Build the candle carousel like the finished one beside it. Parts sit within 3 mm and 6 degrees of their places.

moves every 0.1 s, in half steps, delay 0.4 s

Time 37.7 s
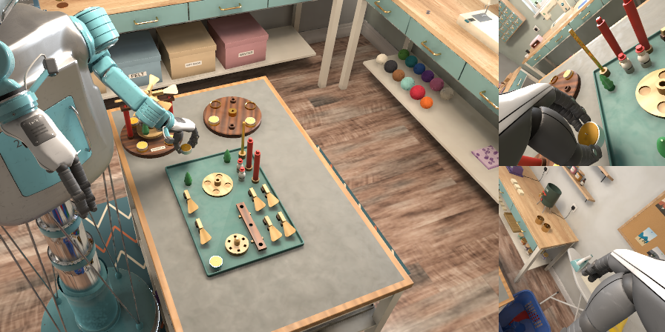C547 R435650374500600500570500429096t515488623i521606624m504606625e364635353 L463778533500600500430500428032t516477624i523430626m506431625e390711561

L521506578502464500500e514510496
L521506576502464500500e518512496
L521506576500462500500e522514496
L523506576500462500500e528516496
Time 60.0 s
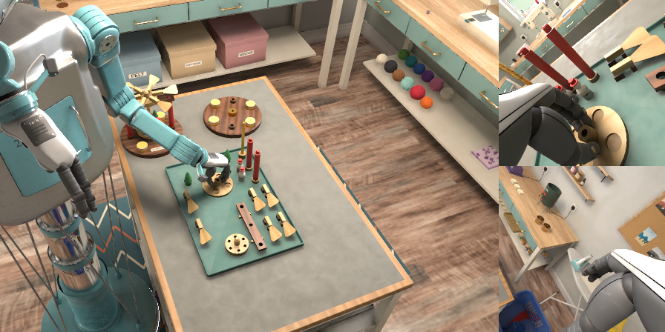C547 R435651374500600500570500429096t515488623i521606624m504606625e364635353 L489796507500600500424500435024t515472624i524434625m507433625e411734533

Lt500497500i500505500m500504500
Lt500497500i500505500m500504500
Lt500502501i500499500m500504501
Lt500502500m500504500
Lt500498500i499503500m500499500
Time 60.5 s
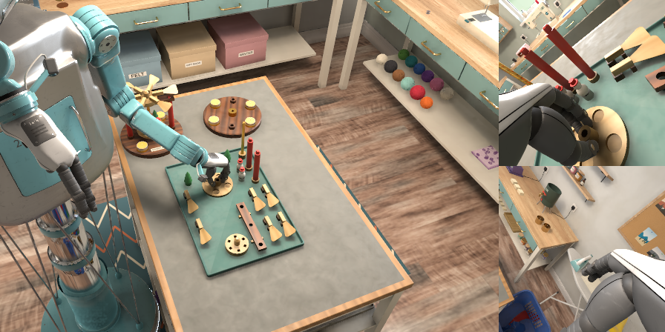C547 R435651374500600500570500429096t515488623i521606624m504606625e364635353 L489796507500600500424500435017t515470624i524438626m507437625e411734533

Lt500493498i499506499m500501499
Lt500494499i500505499m500500499
Li500504499
Lt501495499m500502499
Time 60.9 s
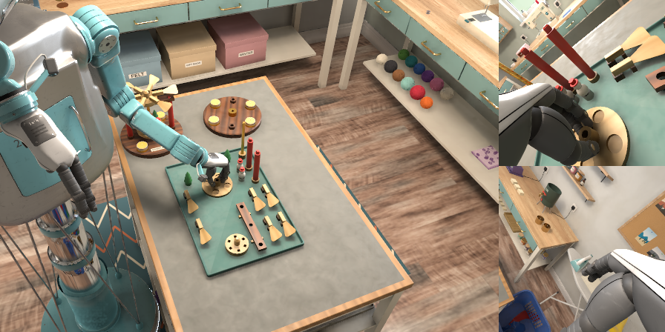C547 R435651374500600500570500429096t515488623i521606624m504606625e364635353 L489796507500600500424500435018t515471624i524438626m507440625e411734533

Lt501494499i499504499
L496490500t501493498
L490470502i499505498
L480444506500498502500m500503499e486492520
L468422512e476488528
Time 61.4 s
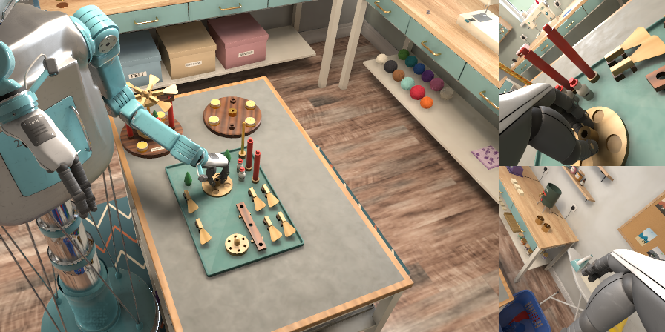C547 R435651374500600500570500429096t515488623i521606624m504606625e364635353 L489796507500600500424500435015t515469624i524440626m507439625e411734533

L460410522500494500500t501493498e468484530
L458406532500490500500t502491498i499505499e466484530
L466414546500486500500
L479432560500482502500
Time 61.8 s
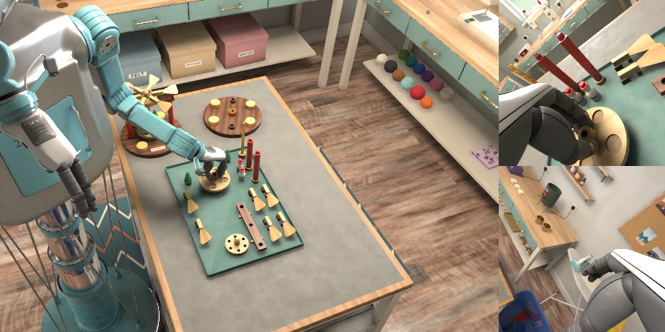C547 R435651374500600500570500429096t515488623i521606624m504606625e364635353 L484783509500600500424500434014t515469624i524441625m507440625e407732537

L493452574502478502500i498506498m499503499
L505470584502474500500
L515488592500470500500e502490518
L525504600500468500500e512494516
